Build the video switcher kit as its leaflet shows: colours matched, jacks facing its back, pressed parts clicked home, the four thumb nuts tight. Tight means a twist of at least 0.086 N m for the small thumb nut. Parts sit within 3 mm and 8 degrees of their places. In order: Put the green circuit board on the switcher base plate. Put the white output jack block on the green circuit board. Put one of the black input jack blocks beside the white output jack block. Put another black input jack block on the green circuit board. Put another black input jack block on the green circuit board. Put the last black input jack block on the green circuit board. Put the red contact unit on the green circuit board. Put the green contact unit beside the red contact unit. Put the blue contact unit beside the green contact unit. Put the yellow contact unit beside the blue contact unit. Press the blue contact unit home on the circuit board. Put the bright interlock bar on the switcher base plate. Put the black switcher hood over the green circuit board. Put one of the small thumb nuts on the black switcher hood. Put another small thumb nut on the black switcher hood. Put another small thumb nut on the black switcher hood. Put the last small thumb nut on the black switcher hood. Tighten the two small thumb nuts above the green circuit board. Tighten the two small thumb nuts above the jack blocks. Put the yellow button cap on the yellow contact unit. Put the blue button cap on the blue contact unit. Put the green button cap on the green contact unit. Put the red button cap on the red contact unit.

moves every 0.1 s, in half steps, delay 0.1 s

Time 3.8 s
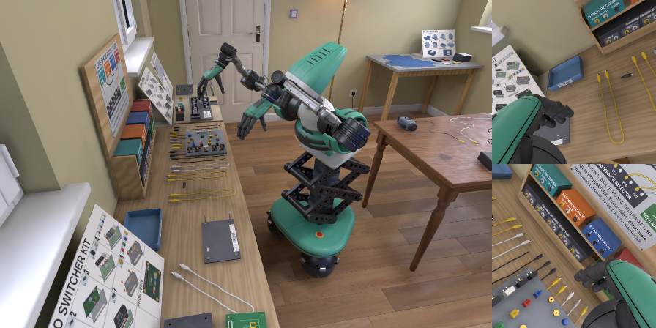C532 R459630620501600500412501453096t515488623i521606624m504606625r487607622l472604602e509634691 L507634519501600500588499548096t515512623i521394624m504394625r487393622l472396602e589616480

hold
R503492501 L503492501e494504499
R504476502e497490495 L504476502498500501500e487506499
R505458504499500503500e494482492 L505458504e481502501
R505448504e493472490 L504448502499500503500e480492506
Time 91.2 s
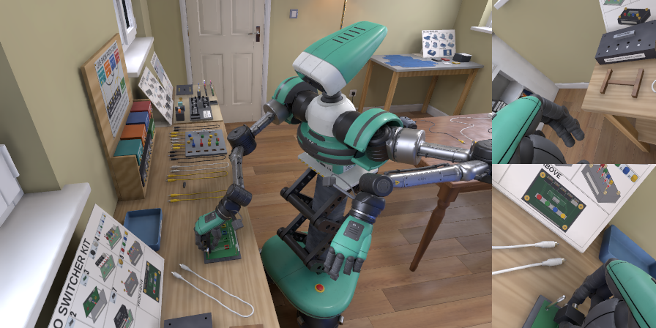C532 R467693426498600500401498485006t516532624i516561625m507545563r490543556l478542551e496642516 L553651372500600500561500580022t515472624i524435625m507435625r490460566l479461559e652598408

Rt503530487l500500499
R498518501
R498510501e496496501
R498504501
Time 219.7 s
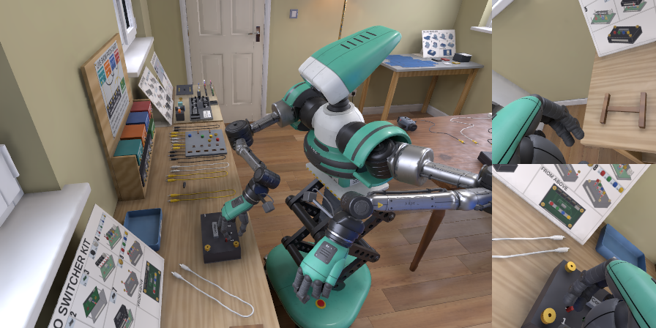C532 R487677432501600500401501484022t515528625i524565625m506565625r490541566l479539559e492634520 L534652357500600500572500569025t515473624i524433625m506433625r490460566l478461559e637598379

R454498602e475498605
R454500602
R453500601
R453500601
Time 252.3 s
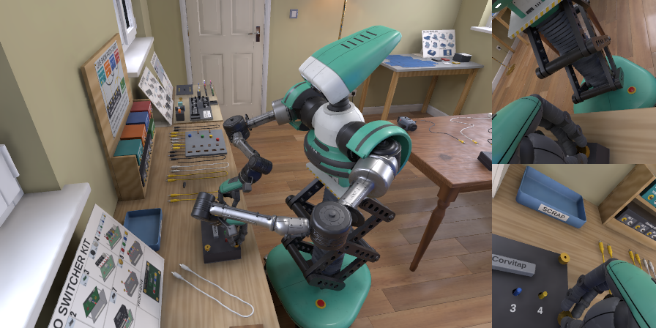C532 R484682463500600500404500527004t515537625i524557625m506556625r490540566l479539559e490640539 L491683422499600500425499434003t515463625i524444625m506446624r490460566l479461560e549631387

Rm501509505 Lm501479508
hold
R501504502502488499500e492482510 L501506502501490497500m501479508
R501492502502472499500e487462524 L501494502501474497500
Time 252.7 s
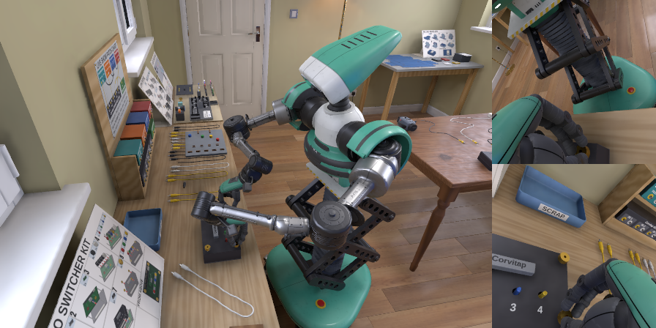C532 R485682463500600500404500527004t515537625i524557625m506557625r490540566l479539559e490640539 L491682422499600500425499434004t515463625i524444625m506445625r490460566l479461560e549631387

R498490501500474500500e490468524 L501492502501474497500m501480507
R498494501499486498500m500504501 Lm500492502
Rm499495497 L501496502500496500500m499513495
R501498502500500500500m499493496 L501498502m499517494
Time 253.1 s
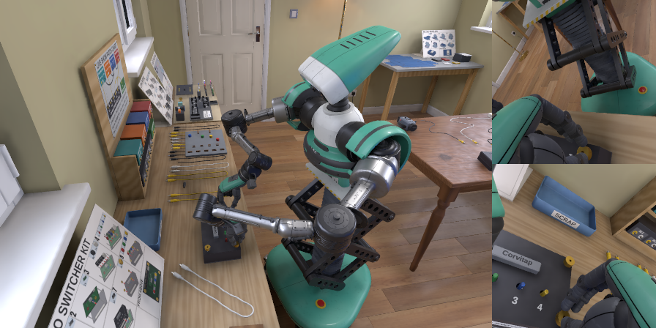C532 R484680463501600500401501513007t515537625i524557625m507563629r490540566l479539559e488635543 L491681422500600500435500424012t515463625i524444625m507430631r490460566l479461560e551631384

Rm500494497 Lm499513495
hold
R500500500500468500500 L500500500500468500500m500502499
R500500500500422500500 L502500499500422500500
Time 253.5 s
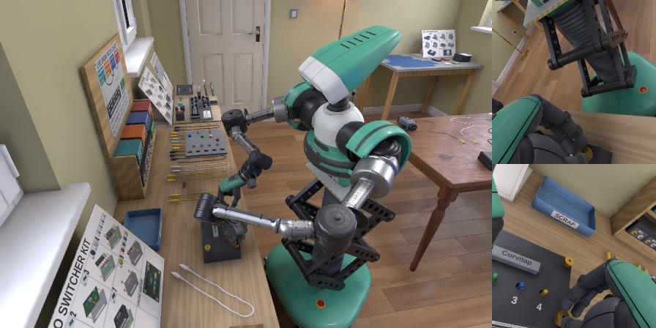C532 R484680463501600500400501505004t515537625i524557625m507557626r490540566l479539559e488634545 L491681422500600500442500419005t515463625i524444625m506442626r490460566l479461560e553631383

R501500502500402500500e503468595 L504500499501402502500
R504498502498404501500 L503498501501406502500
R502498503498410501500 L503498501503410501500e575494460
R499500503498412501500 L500500500503412501500
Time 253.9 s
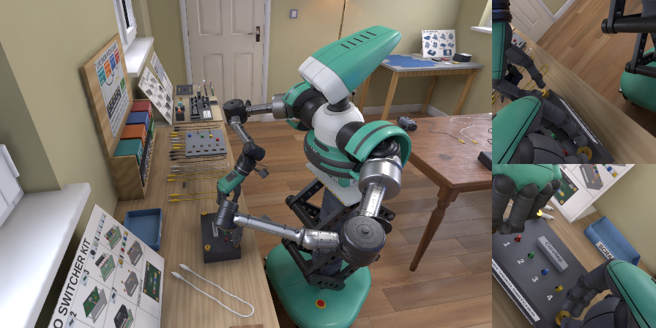C532 R485681463500600501419501441004t515537625i524557625m507557626r490540566l479539559e490628563 L492681422500600499506499400005t516463625i524444626m506443626r490460566l479461560e568632374

R499500503498412501500 L502500499501412502500
R498500501499412498500 L503500501501412502500
R498498501499412498500 L502498503501412502500
R497498499497414499500 L502500503503416501500
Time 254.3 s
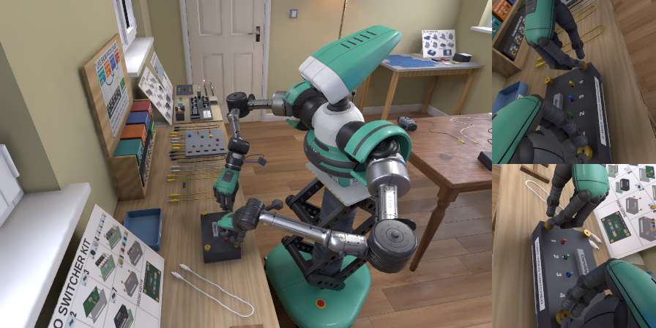C532 R485681464501600502471502404004t515537625i524557625m507557626r490540566l479539559e492624571 L492681422501600499565499424005t516463625i524444626m506443626r490460566l479461560e581629369

R496498501496438501500e498488501 L501500502504440502500
R497498499497472499500 L500498500501472502500
hold
L500500500
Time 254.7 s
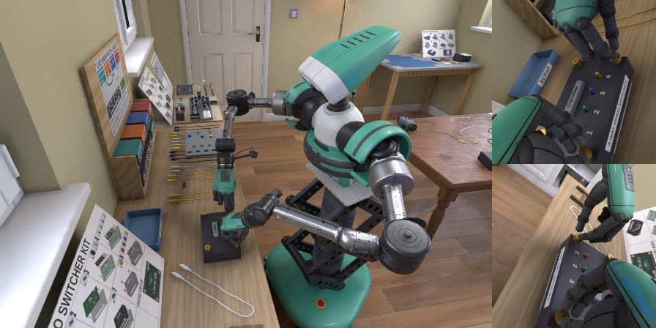C532 R484681464500600500498500400004t515537625i524557625m507557626r490540566l479539559e492623571 L492681422500600500583500444005t516463625i524444626m506443626r490460566l479461560e585629368

R500498500500498500500 L501500502500500500500
R498500501500474500500 L501502502500474500500
R498500501500440500500 L501502502500438500500
R497502499500414500500 L501500502500414500500
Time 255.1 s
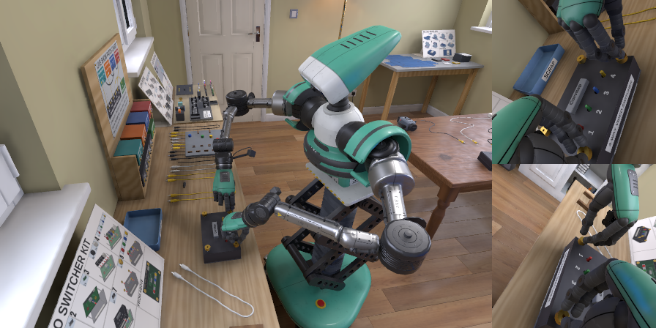C532 R484680464500600500519500402004t515537625i524557625m507557626r490540566l479539559e491624569 L492681423500600500593499463005t516463625i524444626m506443626r490460566l479461560e586629368

R499502498500400500500 L499498503500400500500
R499500498500392500500 L498500501501392502500
R499500498500388500500e480508404 L497498502501388502500e428536530
R499500498501386502500 L498498501500388500500
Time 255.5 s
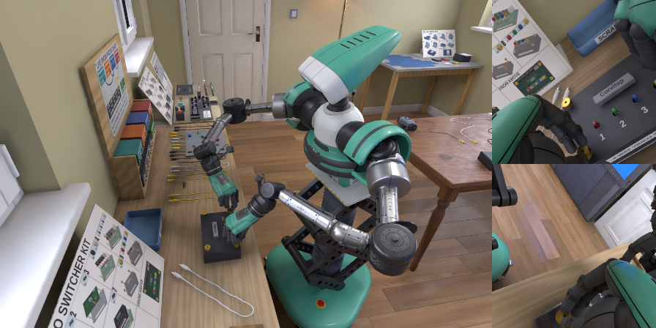C532 R484681464501600500581499442004t515537625i524557625m507557626r490540566l479539559e487627553 L492681423500600501593499537005t515463625i524444626m506443626r490460566l479461560e577635371

R499500498501388502500 L498498501500388500500
R499500498501402502500e497490405 L499500503499400498500e416534558
R500500500501442502500 L499500503499442498500
L501498502496480498500
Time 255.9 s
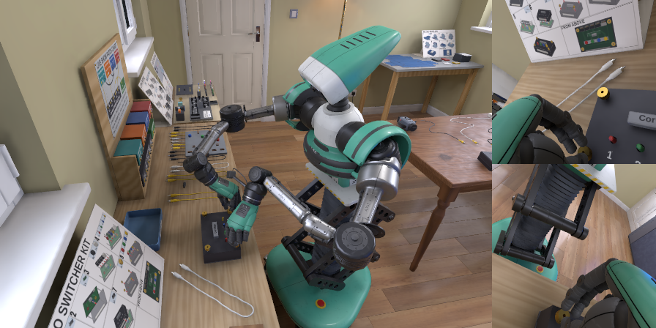C532 R484680463501600499600499503004t515537625i524557625m507557626r490540566l479539559e486626536 L491681423499600501552500586005t516463625i524444626m506443626r490460566l479461560e562642381

hold
R500500500503500501500 L501498502499500498500
hold
hold
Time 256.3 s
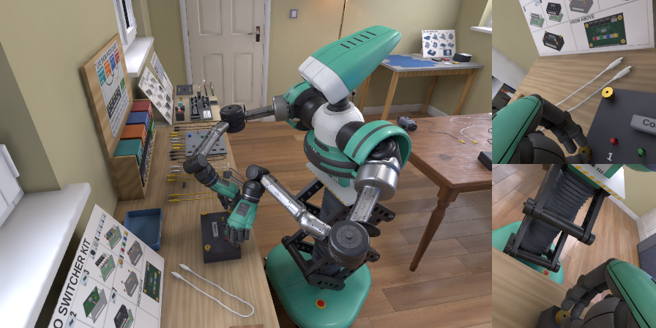C532 R484680463501600500600499505004t515537625i524557625m507557626r490540566l479539559e487626535 L492681423500600500550500586005t515463625i524444626m506443626r490460566l479461560e561642382

hold
R501512502500516500500 L500512500500516500500
R501522502500538500500 L500522500500538500500
R499518503500570500500 L502518499500570500500
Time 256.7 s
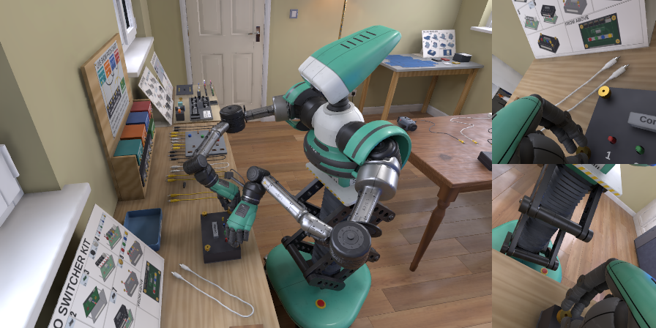C532 R484682463501600500600499492003t515537625i524557625m506555624r490540566l479539559e487627538 L491683423500600500561500580004t516463625i524444626m506444624r490460566l479461560e564641380

R498514504500598500500e504508594 L503512501500598500500
R498512504500612500500e509500608 L503512501499612498500t499500500
R498512504500614500500t501500500m500503503e517494605 L502512499499614498500i499500500m501496503
R498512504499606498500m500503503e519490591 L502510499501608497500
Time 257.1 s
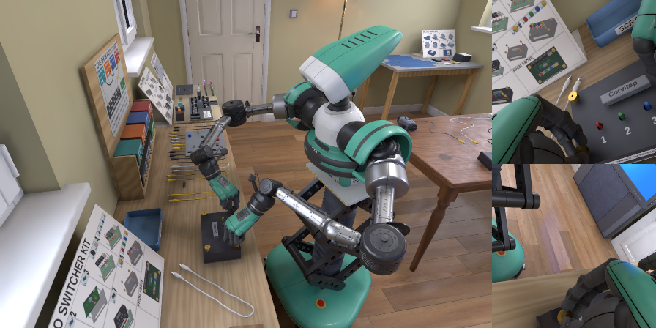C532 R484682463500600500575500433003t515537625i524557625m506555623r490540566l479539559e487628553 L492683423500600499596500527003t516463625i524443626m506447623r490460566l479461560e576636372

R499510506499600498500m500504504 L502510496502600499500m501495504e541462482
R501512504501594497500 L501512497502594499500t499499500m501494504e519472489
R502512503501590497500m500505504e517506539 L501512497502590499500
R502512503501588497500e515528526 L499512496500588500500m501493504
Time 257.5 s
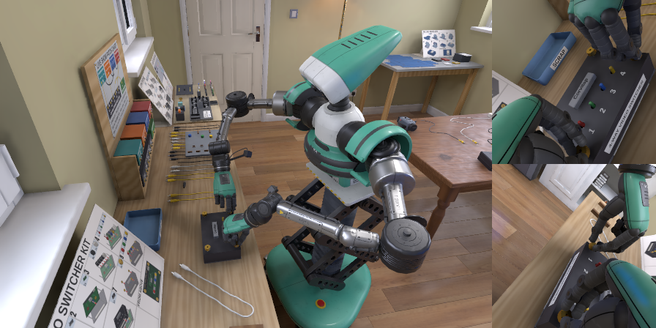C532 R484682464500600500505500400003t515537625i524557625m506555624r490540566l479539559e492624570 L492683422500600499586500449003t515463625i523443626m506447624r490460566l479461560e584627368

R502512503501590497500m500506504e510530510 L498512497500590500500t498499499i500502499m500492504
R501512502502590496500 L498512497501592497500m500491505
R502512499502596496500m501506504 L498512497501596497500m500490505
R502514499502606499500 L498512497499606498500
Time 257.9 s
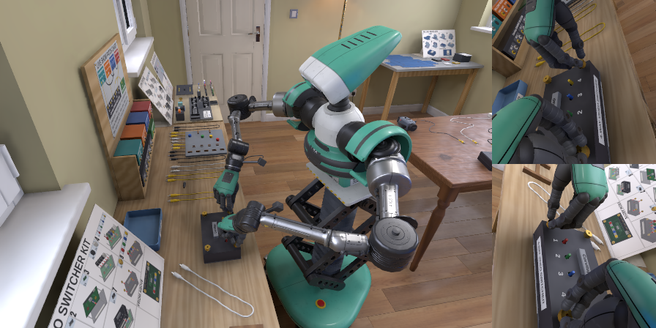C532 R485682464500600500442500418004t515537625i524557625m506556625r490540566l479539559e492630569 L492683422499600500537500407003t514462624i524443625m506446624r490460566l479461560e575630370

R502514499502614499500e484538421 L497512499499612498500m501489505
R501514497501616497500e485538401 L496512501498614497500
R501514497501616497500m501507504e493540391 L497512502498616497500t500501500m501488505e402490558
R502514499502616496500e500538388 L497512502498616497500m501488506e408484561
